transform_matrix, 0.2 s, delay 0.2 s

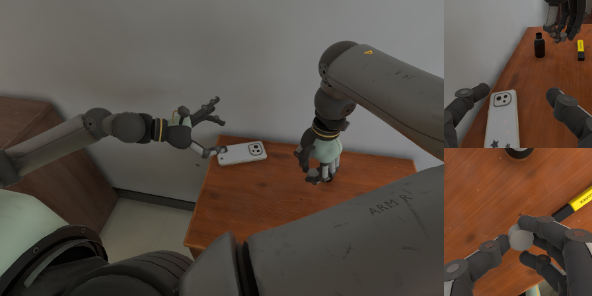R 489 -434 860, -2 -3 -100, -58 -81 4, 21, tips 0 -17 144, 23 9 144, 0 22 148, -23 7 143. L 521 -182 919, 35 -88 -33, -93 -28 -26, 63, tips 0 41 145, 23 -103 129, 0 -39 147, -23 -103 129. Camera 77 -314 1408, 62 18 -76, 22 -97 -5
right matrix: 0.815 -0.579 -0.023 0.489 -0.579 -0.815 -0.027 -0.434 -0.004 0.035 -0.999 0.860; gripper: 0.021; thumb: 0.000 -0.017 0.144; index: 0.023 0.009 0.144; middle: 0.000 0.022 0.148; ring: -0.023 0.007 0.143
left matrix: -0.131 -0.926 0.355 0.521 -0.395 -0.279 -0.875 -0.182 0.909 -0.255 -0.329 0.919; gripper: 0.063; thumb: 0.000 0.041 0.145; index: 0.023 -0.103 0.129; middle: 0.000 -0.039 0.147; ring: -0.023 -0.103 0.129

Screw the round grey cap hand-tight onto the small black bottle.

right matrix: 0.999 0.034 -0.001 0.556 0.034 -0.998 -0.055 -0.494 -0.002 0.055 -0.998 0.877; gripper: 0.005; thumb: 0.000 -0.008 0.141; middle: 0.000 0.005 0.142; ring: -0.023 0.009 0.144
left matrix: -0.131 -0.926 0.354 0.521 -0.395 -0.279 -0.875 -0.182 0.909 -0.255 -0.329 0.919; middle: 0.000 -0.040 0.147
